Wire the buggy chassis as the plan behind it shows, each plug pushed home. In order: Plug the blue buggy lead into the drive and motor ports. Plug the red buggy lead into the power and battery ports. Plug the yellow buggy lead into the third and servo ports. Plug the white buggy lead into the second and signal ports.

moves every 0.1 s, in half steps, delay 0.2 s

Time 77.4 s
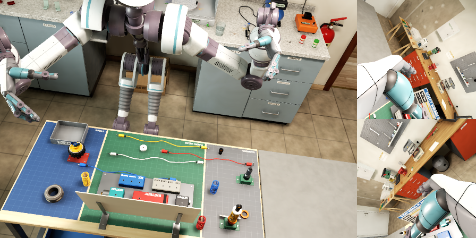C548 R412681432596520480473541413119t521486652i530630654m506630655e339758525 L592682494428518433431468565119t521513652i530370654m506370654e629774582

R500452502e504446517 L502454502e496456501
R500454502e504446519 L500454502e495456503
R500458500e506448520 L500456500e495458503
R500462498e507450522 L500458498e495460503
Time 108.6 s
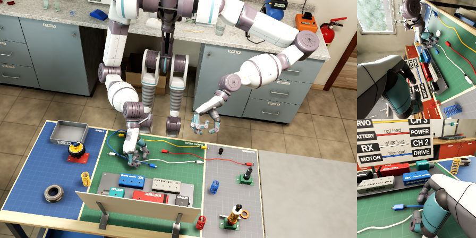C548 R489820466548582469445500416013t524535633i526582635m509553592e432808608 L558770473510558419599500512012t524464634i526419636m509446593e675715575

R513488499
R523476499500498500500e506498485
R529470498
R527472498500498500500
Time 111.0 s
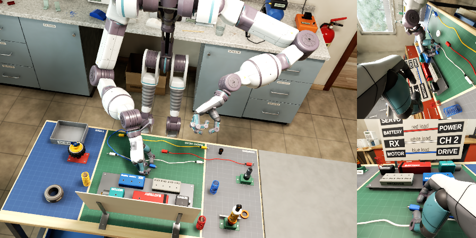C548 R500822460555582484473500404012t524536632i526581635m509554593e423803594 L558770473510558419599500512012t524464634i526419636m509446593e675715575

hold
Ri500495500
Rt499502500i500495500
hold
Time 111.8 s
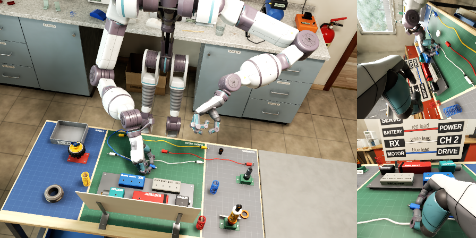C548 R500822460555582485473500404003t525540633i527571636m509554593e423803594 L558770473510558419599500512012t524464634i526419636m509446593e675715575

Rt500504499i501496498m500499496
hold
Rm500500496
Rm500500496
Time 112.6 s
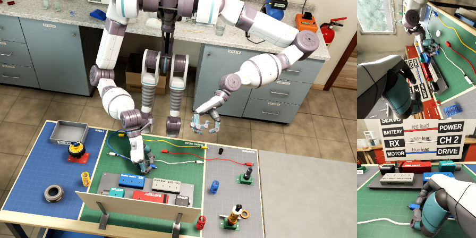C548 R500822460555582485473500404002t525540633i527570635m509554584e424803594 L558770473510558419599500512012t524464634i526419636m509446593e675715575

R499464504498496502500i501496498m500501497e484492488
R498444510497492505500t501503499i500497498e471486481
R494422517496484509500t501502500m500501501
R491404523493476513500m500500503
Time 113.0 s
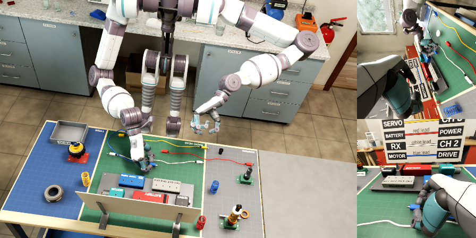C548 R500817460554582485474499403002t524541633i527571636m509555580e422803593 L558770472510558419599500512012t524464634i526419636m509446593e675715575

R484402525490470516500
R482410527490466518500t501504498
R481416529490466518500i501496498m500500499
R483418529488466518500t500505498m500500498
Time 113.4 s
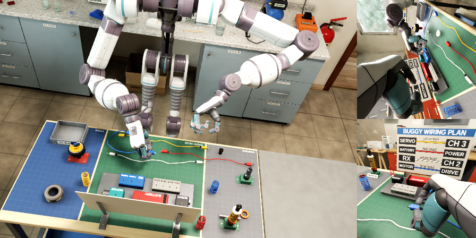C548 R498798465548587488492491401002t524540633i527571636m509555583e412797587 L558770473510557419599500512012t524464634i526419636m509446593e675715575

R483420531488466518500i501495498m500501497
R483422529488468518500
R483422529488468518500m500501498
R483424529488466518500i501495497
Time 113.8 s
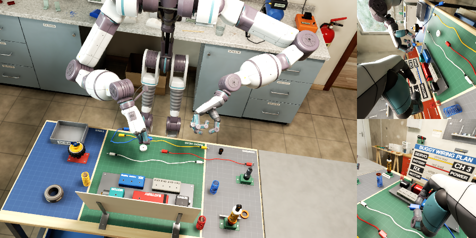C548 R493779472537592489520481404002t524541633i527571636m509556580e395785579 L558770473510557419599500512012t524464634i526419636m509446593e675715575

R482424527488466518500
R482424527488468518500
R482422527485468519500
R484422527485468519500
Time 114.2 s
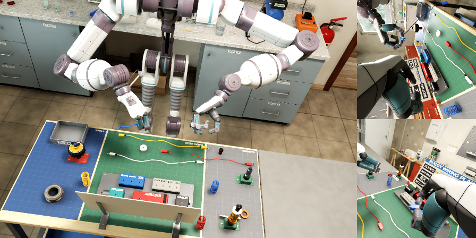C548 R489764478527596487544476413002t524541633i527571636m509556579e384773572 L558770473510558419599500512012t524464634i526419636m509446593e675715575

R484424525486468517500
R482424525486468517500
R482424525486468517500
R482422527486468517500
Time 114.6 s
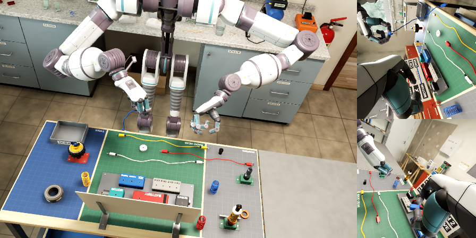C548 R485748483517597481565474429002t524541633i527571636m509556579e376761566 L558770473510558419599500512012t524464634i526419636m509446593e675715575

R482422527486468517500
R479420522484468517500
R476420517484468517500
R471422510484468517500
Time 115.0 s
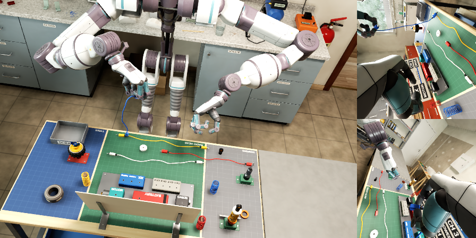C548 R481734488510596474581476446002t524541633i527571636m509556579e372751563 L558770473510557419599500512012t524464634i526419636m509446593e675715575

R468426497484468517500
R465432484484470515500 L496500499
R464440469484470515500 L471504500498500500500
R464450459484470515500 L441510499
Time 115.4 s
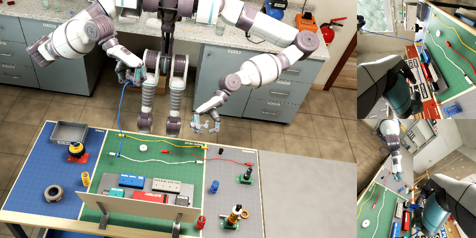C548 R475718489506593463593482469002t524541633i527571636m509556579e367740558 L558770473510557419599500512012t524464634i526419636m509446593e675715575

R466464453484472515500 L411516494498498502500e453580436
R468472454485474513500 L394518486495498503500e437594424
R472478459485476511500 L387518484
R475484464488480509500 L386520488496498501500
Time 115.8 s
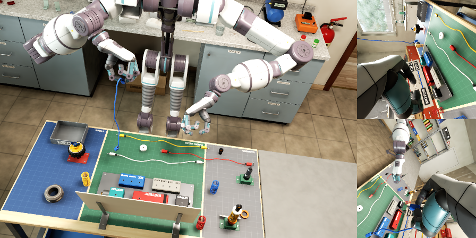C548 R467708479506588453599490494002t524541633i527571636m509556579e367731554 L541772471510556417599501513012t524465634i526419636m509446593e666730563

R480482471488482508500 L383516490495498503500
R482486480490484508500 L384520494495498503500
R486488482492488506500 L385520500e400582444
R487490485493490505500i501496498 L386520507496500501500e398576452
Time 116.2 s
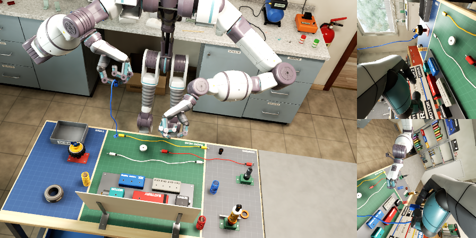C548 R463704473507584447600496507002t524541633i527571636m509556579e368730551 L520776469510554416599503514012t524465634i526419636m509446593e652746552

R491494488493492503500t501503500i500497499m500499501 L384520513493498503500e394574461
R494496490495494503500t501502500m500499503 L385524517495498503500e392574471
R497496495m500499504 L385520517495500503500e390568477
L390520516495500503500e391560481
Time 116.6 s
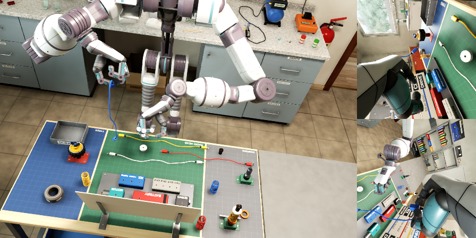C548 R461703470509582443599499514002t524541633i527571636m509556580e368728550 L496780470511551415599505515012t524465634i526419636m509446593e630762541

Rt500503499m500500502 L405516513e405546486
L424512509498500502500e426532491
L458506505498500502500e458516496
hold
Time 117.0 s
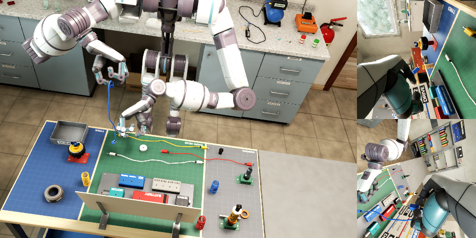C548 R461702469509582443599500515002t524541633i527571636m509555583e368728550 L474783473510549413599506516012t524465634i526419636m509446593e608775537

R502500500500498500500 L502500500
hold
hold
hold
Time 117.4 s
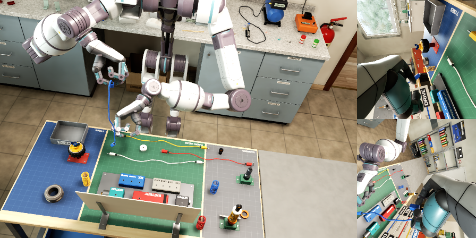C548 R461702469509582443599500516002t524541633i527571636m509555584e368728550 L471784473510548413599507516012t524465634i526419636m509446593e602777537

hold
hold
hold
hold
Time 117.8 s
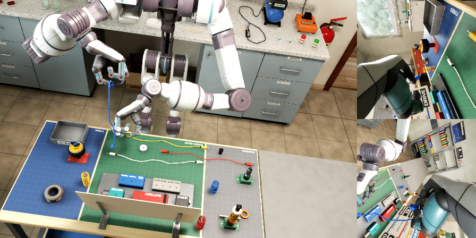C548 R461702469509582443599500516002t524541633i527571636m509555584e368728550 L471784473510548413599507515012t524465634i526419636m509446593e602777537

hold
hold
hold
hold
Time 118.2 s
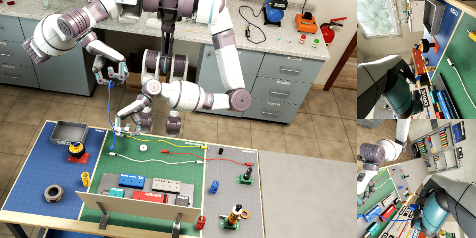C548 R461702469509582443599500516002t524541633i527571636m509555584e368728550 L471784473510548413599507515012t524465634i526419636m509446593e603777537

hold
hold
hold
hold
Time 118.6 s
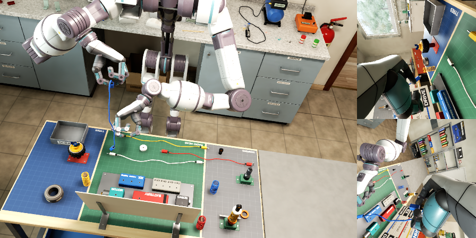C548 R461702469509582443599500516002t524541633i527571636m509555584e368728550 L471784473510548413599507515012t524465634i526419636m509446593e603777537

hold
hold
hold
hold
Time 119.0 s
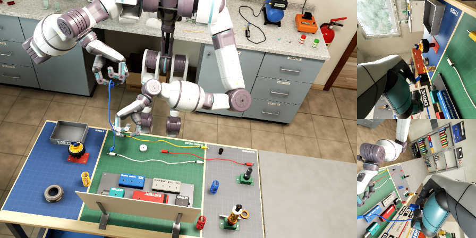C548 R461702469509582443599500516002t524541633i527571636m509555584e368728550 L471784473510548413599507515012t524465634i526419636m509446593e603777537

hold
hold
hold
hold
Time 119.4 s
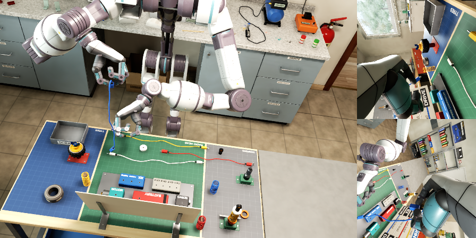C548 R461702469509582443599500516002t524541633i527571636m509555584e368728550 L471784473510548413599507515012t524465634i526419636m509446593e603777537

hold
hold
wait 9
Ri501497499m500500501 L493500494503492503500
L484500488509482506500
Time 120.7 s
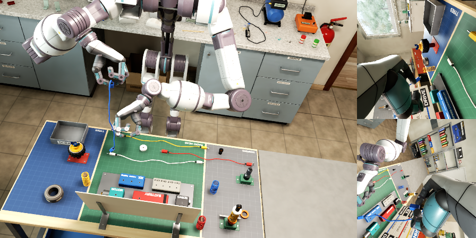C548 R461702469509582443599500516002t524541633i527571636m509555584e368728550 L471784473510548413599507515012t524465634i526419636m509446593e603777537

L477502484512476511500
L475500482512474511500
L477500483514472511500
L477498483514472511500
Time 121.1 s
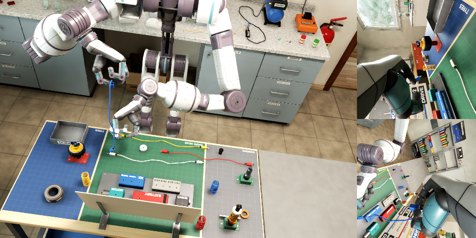C548 R461702469509582443599500516002t524541633i527571636m509555585e368728550 L468785471518555418595511528012t524465634i526419636m509446593e591782538

L477502483514472511500
L476500480512472511500
L476500480512472511500e431510498
L476500480512472511500
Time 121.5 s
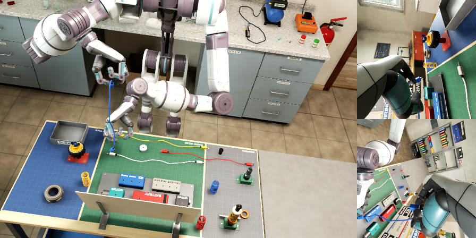C548 R461702469509582443599500516002t524541633i527571636m509555585e368728550 L464785468529564429586514548012t524465634i526419636m509446593e576786539

L478500481514472511500
L478500481514474511500
L478500481511474513500
L480500479512474511500
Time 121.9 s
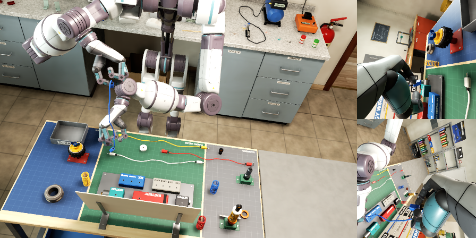C548 R461702469509582443599500516002t524541633i527571636m509555585e368728550 L460786464536572441575516564012t524465634i526419636m509446593e565787539

L489504477512476511500
L498506473508480508500
L512510476505488505500
L519508480
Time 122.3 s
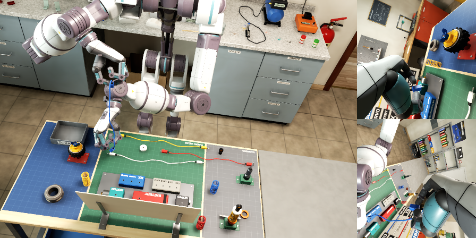C548 R461702470509582443599500516002t524541633i527571636m509555585e368728550 L456786461539580455561515578012t524465634i526419636m509446593e552787539

L515506489
hold
L500500500
Lt500497500i500502500
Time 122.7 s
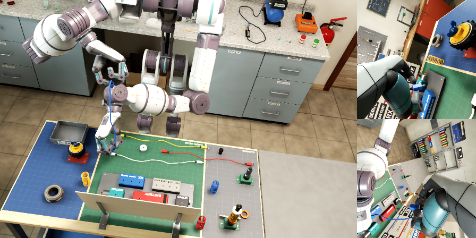C548 R461702469509582443599500516002t524541633i527571636m509555585e368728550 L459788457539582459556514582012t524465634i526419636m509446593e551787539

Lt500494500i501505500
Li501505500
Li501505500
Li500505500
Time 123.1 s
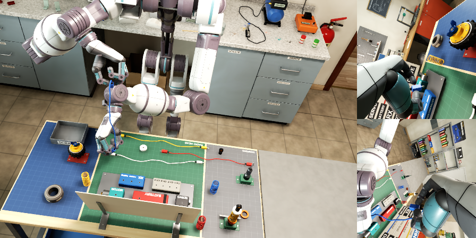C548 R461702469509582443599500516002t524541633i527571636m509555585e368728550 L459788456539582459556514582006t524461634i526422636m509446593e552787539

Lt500499500i500505500
Lt500502500i500501500
Lt500500498i500502498m500500499
R501502496500502500500 Lt501498498i501503498m500501496
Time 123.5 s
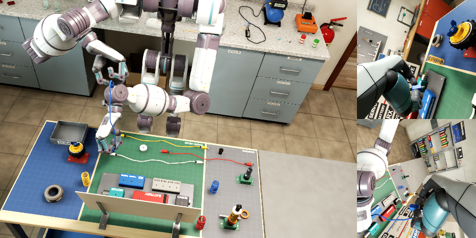C548 R461702469509582443599500516002t524541633i527571636m509555585e368728550 L459788457539582459556514582002t524459634i527427636m509446593e552787539

R503518476494504501500 Lt501496498i501504498
R508536455488508499500 L500500498m500500496
R511556433482512500500 L501502488497508497500m500500496
R512564419478516499500 L504502474491516494500m500500496
